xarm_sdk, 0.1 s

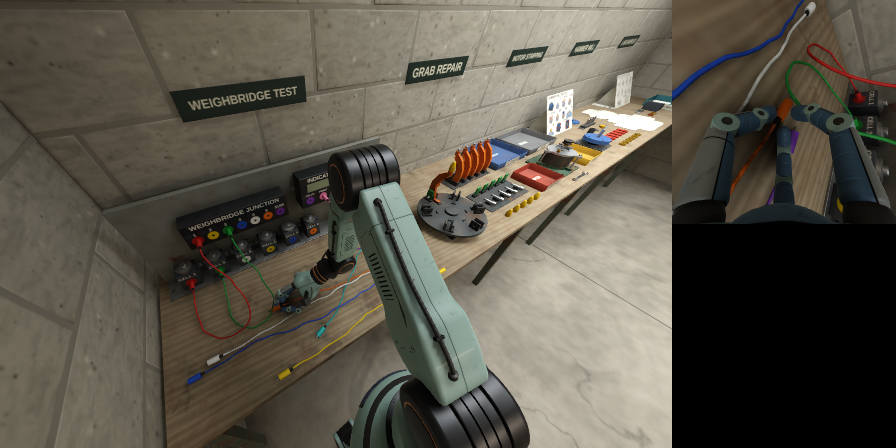R 431 133 875, 15 80 -58, 90 12 41, 21, tips 0 -18 147, 16 9 146, -16 9 147. Base. Camera 40 167 1567, 62 -38 -69, -52 -85 0
arm.set_servo_cartesian([431.1, 133.3, 874.8, 144.8, -44.8, 124.1])
arm.set_gripper_position(126)
arm.move_thumb(0.0, -18.5, 146.8)
arm.move_index(15.8, 8.8, 146.3)
arm.move_middle(-16.4, 9.4, 146.6)
base.move(0.0, 0.0, 0.0)

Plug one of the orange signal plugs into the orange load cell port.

arm.set_servo_cartesian([431.9, 136.4, 864.8, 144.7, -44.8, 124.2])
arm.set_gripper_position(128)
arm.move_thumb(0.0, -17.9, 146.8)
arm.move_index(15.1, 8.4, 146.6)
arm.move_middle(-16.4, 9.4, 146.7)
